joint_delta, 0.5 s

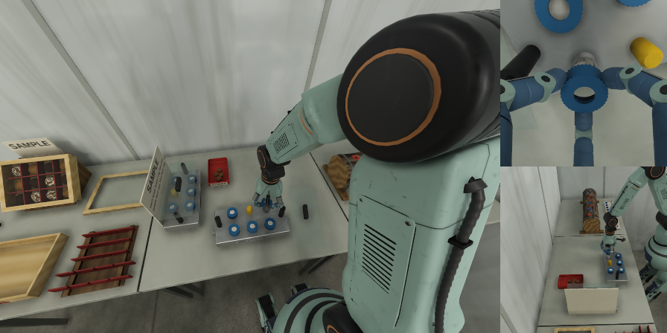R joints -6 14 126 -1 32 -29, 358 42 924, -1 0 -100, 81 59 0, 35, tips 0 -25 146, 23 13 146, -22 13 146. Torso joints 272. Base. Camera 48 190 1519, 63 -17 -75, -25 -97 0

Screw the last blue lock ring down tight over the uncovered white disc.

R502549506498444501485t500514494i480490491m520489490 B500500500
